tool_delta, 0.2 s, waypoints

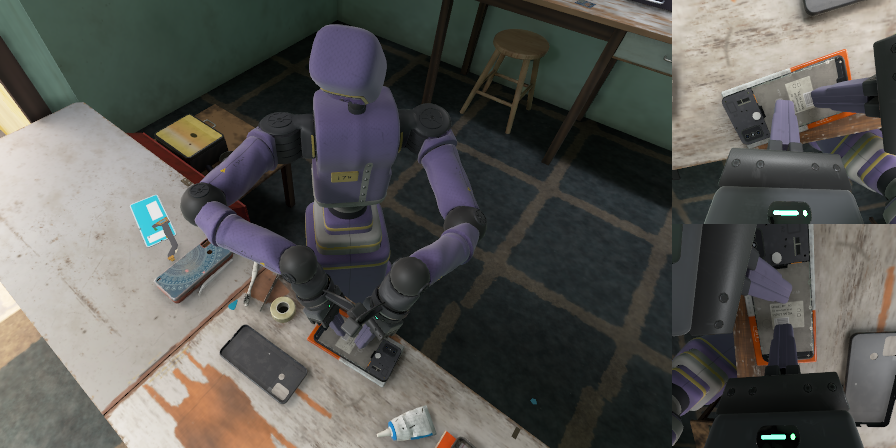R 12 719 310, 40 88 -26, -52 -1 -85, 0. L 53 718 286, -40 88 -26, -54 1 84, 0. Camera 759, 0 79 62, 100 0 0

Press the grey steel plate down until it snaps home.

R500501500500500500500 L500500501500500500501
